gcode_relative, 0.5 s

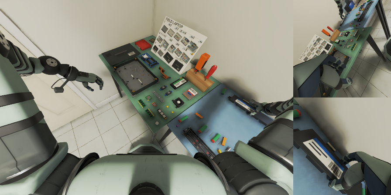R 375 -686 30, 0 -1 -100, 57 -82 1, 54, tips 13 5 105, 20 71 105, 6 71 105, -8 34 51. L 445 272 180, 0 0 -100, -34 94 0, 30, tips 12 -18 104, 18 -61 105, 3 -61 105, -10 -61 102. Base. Head 0 58. Camera 123 -3 607, 53 0 -85, 0 -100 0

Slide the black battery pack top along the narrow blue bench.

T1 G91 G1 X-52.6 Y91.6 Z23.9 A0.4 B-0.1 C0.0 S38.9
T1 M100 (ring) 0.0 1.0 -3.3
T2 G91 G1 X0.0 Y0.0 Z0.0 A0.0 B0.0 C0.0 S30.8
